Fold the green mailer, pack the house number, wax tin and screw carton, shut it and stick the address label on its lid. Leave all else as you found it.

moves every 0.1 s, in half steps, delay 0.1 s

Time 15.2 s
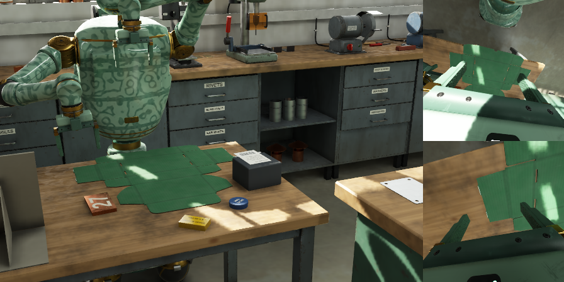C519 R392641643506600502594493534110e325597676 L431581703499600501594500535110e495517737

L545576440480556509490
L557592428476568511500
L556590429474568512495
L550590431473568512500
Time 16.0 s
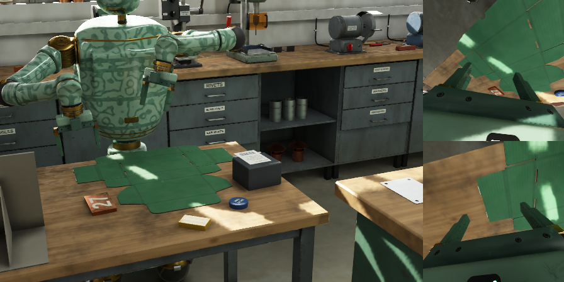C519 R392641643506600502594493534110e325597676 L451616675473594480583512445085e523560730

L555592431473568512495
L554592430473568512500
L552586435474562512500
L530552460483538506500
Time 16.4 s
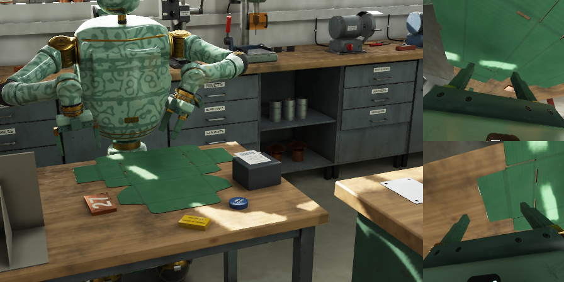C519 R392641643506600502594493534110e325597676 L462635660454587481544504410080e526585733

L509518487492514501500
hold
hold
hold
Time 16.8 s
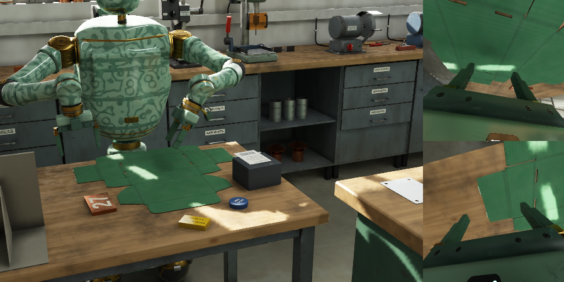C519 R391641643506600502594493534110e325597676 L465640657450585482534500406080e523592733

hold
R500536500498500501475 L498540495
R502574499498500501461 L496578491
R501580497 L494582492
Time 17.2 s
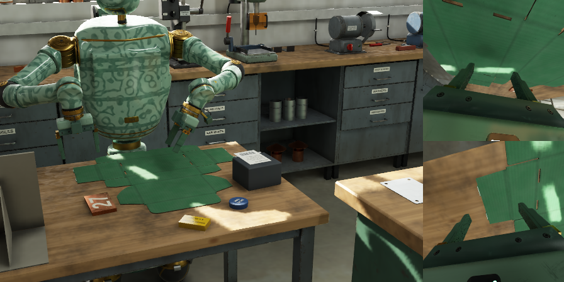C519 R392647643506600502594494534087e326599676 L465646656450585482534500406080e522593732

R499564498 L498562495
R501548502 L497546499
R500534500 L500534500
R500518500 L500518500
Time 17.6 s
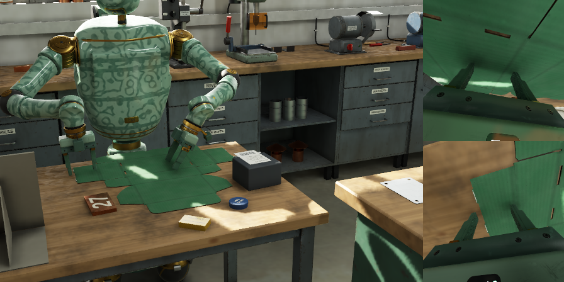C519 R392660642506600502594494534071e327607679 L464658655450585482534500406080e518601732

R500506500500502500500 L501512502
hold
hold
R508504503 L501516502
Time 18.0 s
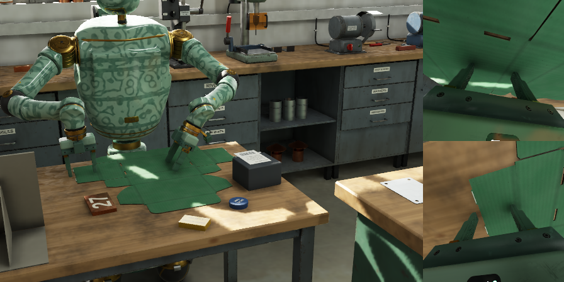C519 R392661642505600501594495534071e328608680 L464659654449584482534500406080e518602732

R516502506 L501520502
R519502507
R515500504
R510500502
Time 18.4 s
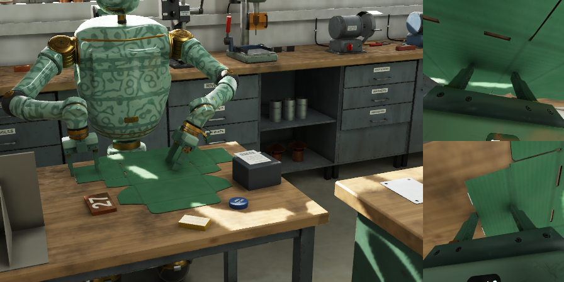C519 R394661643505600501594495534071e329608679 L464659654449584482534500406080e518602732

R504496500
R504492500501500497497
R503490501499500498497
R497496499
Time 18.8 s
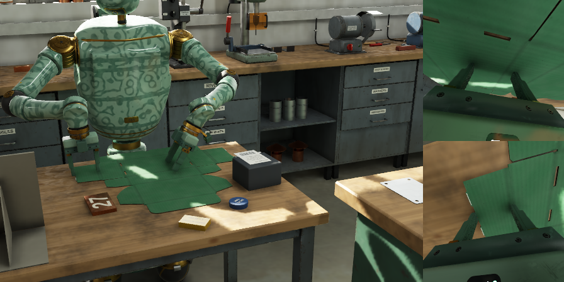C519 R394660643505600501594495533070e329608679 L464659654449584482534500406080e518602732

R494504496
R497508497502500499500
R502510499
R507506501 L501520502
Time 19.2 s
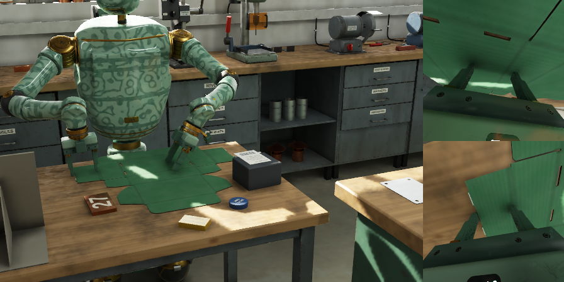C519 R393661643505600502594494534069e328608679 L464659654449584482534500406080e518602732

R510502502
R510498502
R507494501
R507488501
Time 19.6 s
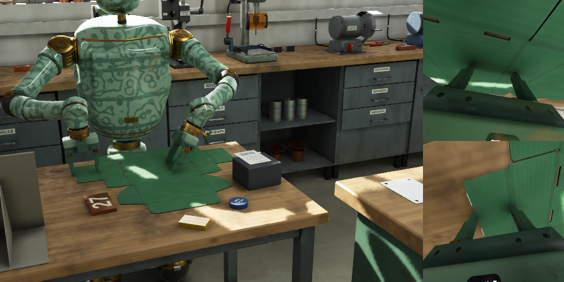C519 R394660643505600501594495534070e329608679 L464659654449584482534500406080e518602732

R510484502
R511478504
R515470504
R520466506
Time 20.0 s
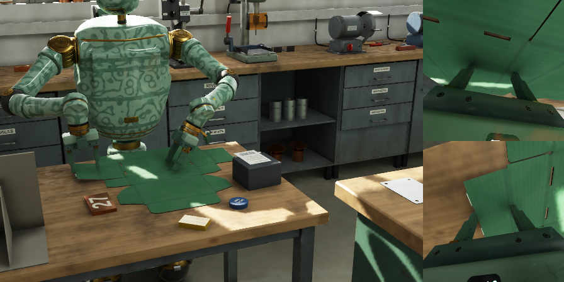C519 R394656643504600501594495533070e329606678 L464659655449584482534500406080e518602732

R526464508
R534462511
R543462513
R549472517
